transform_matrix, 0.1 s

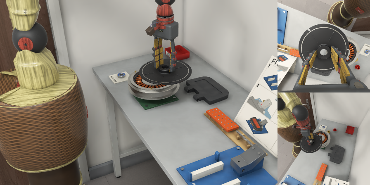R 533 -105 238, -1 1 -100, -55 83 1, 55. Base. Camera 192 -1284 874, 16 83 -53, 97 -22 -5
matrix: -0.834 -0.551 -0.005 0.533 -0.551 0.834 0.009 -0.105 -0.001 0.010 -1.000 0.238; gripper: 0.055
base: 0.000 0.000 0.000

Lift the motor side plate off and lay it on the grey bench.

matrix: -0.871 -0.492 -0.002 0.537 -0.491 0.871 -0.004 -0.160 0.003 -0.002 -1.000 0.237; gripper: 0.046
